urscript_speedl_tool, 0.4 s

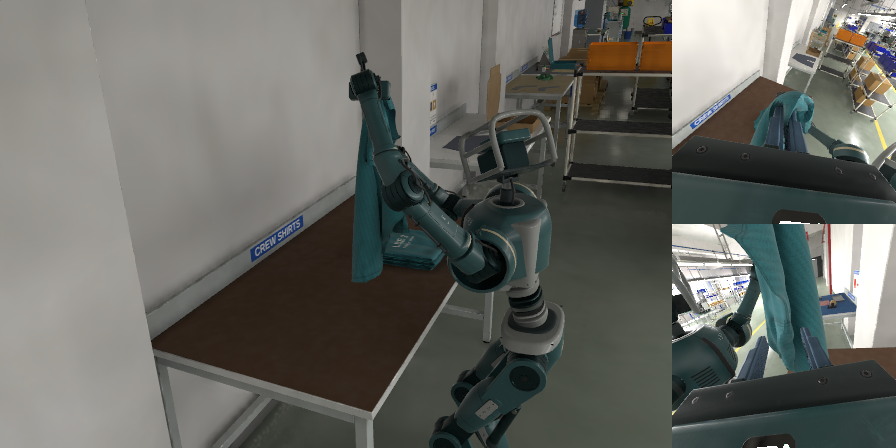R 155 553 1869, -20 1 -98, -98 -1 20, 46. L 100 269 1697, 18 31 94, 98 0 -19, 4. Base. Camera 1829, -2 37 93, 100 5 0

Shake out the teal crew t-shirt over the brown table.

speedl(in_tool([0.022, 0.015, 0.013, 0.12, 0.00, 0.00]), a=5) # right
rq_move(148) # right
speedl(in_tool([0.000, 0.000, 0.000, 0.00, 0.00, 0.00]), a=5) # left
rq_move(255) # left
set_base([0.000, 0.000, 0.000])
